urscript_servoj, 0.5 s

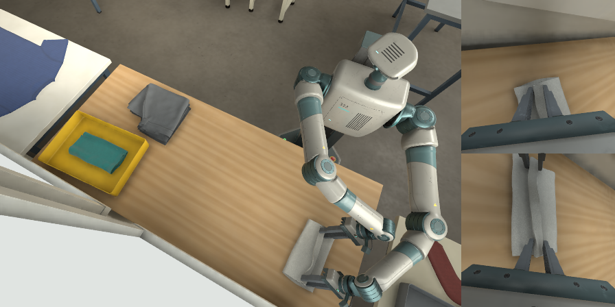R joints 93 -19 -108 64 81 -104 93, 616 112 834, 24 -53 -82, -26 -84 47, 25. L joints 80 24 -80 57 100 -61 15, 839 96 836, 24 -53 -81, -26 -84 47, 27. Torso joints 606. Base. Camera 879 -266 1986, -35 -15 -92, -42 91 1
servoj([1.6213, -0.3299, -1.8791, 1.1160, 1.4175, -1.8186, 1.6187]) # right
rq_move(205) # right
servoj([1.3998, 0.4171, -1.3993, 0.9962, 1.7492, -1.0563, 0.2672]) # left
rq_move(202) # left
set_torso([0.606])
set_base([0.000, 0.000, 0.0000])

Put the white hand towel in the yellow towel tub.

servoj([1.6417, -0.3442, -1.8469, 1.0970, 1.4244, -1.8149, 1.6047]) # right
rq_move(179) # right
servoj([1.4318, 0.4392, -1.4112, 1.0245, 1.7264, -1.0798, 0.3077]) # left
rq_move(179) # left
set_base([0.000, 0.000, 0.0001])
